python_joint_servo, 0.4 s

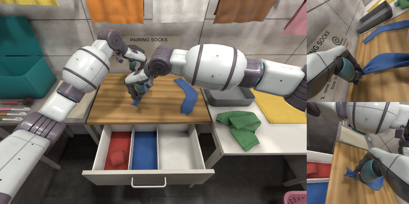R joints 103 33 -87 106 71 -52 12, 680 80 924, 1 0 -100, 46 89 0, 0, tips 22 46 155, 31 65 156, 5 61 155. L joints 77 23 -36 80 58 -77 -32, 874 89 926, 12 6 -99, -49 87 -1, 0, tips 21 -44 154, 30 -64 155, 5 -62 155. Torso joints 454. Base. Head 0 48. Camera 208 0 1410, 67 0 -74, 0 -100 0
right.servo_j([1.792, 0.576, -1.523, 1.842, 1.234, -0.910, 0.215])
right.gripper.move(0.000)
right.move_thumb(0.022, 0.046, 0.155)
right.move_index(0.031, 0.065, 0.156)
right.move_middle(0.005, 0.061, 0.155)
left.servo_j([1.350, 0.399, -0.630, 1.401, 1.014, -1.338, -0.554])
left.gripper.move(0.000)
left.move_thumb(0.021, -0.044, 0.154)
left.move_index(0.030, -0.064, 0.155)
left.move_middle(0.005, -0.062, 0.155)
torso.move(0.454)
base.move(0.000, 0.000, 0.000)
head.move(0.000, 0.837)

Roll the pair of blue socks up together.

right.servo_j([1.803, 0.582, -1.524, 1.846, 1.243, -0.913, 0.213])
right.move_thumb(0.023, 0.062, 0.150)
right.move_index(0.030, 0.057, 0.153)
right.move_middle(0.006, 0.057, 0.153)
left.servo_j([1.356, 0.397, -0.634, 1.407, 1.008, -1.344, -0.548])
left.move_thumb(0.022, -0.058, 0.151)
left.move_index(0.029, -0.054, 0.152)
left.move_middle(0.006, -0.058, 0.153)
torso.move(0.452)
head.move(0.000, 0.835)
